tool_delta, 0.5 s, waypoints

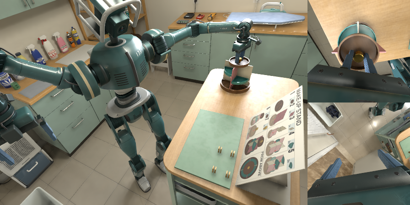R -420 394 308, 0 100 0, 79 0 61, 110. L 447 610 1009, 0 100 1, -82 0 -57, 31. Base. Camera 1667, -10 65 75, 99 14 0

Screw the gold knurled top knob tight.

R500500500 L500500500499501376500
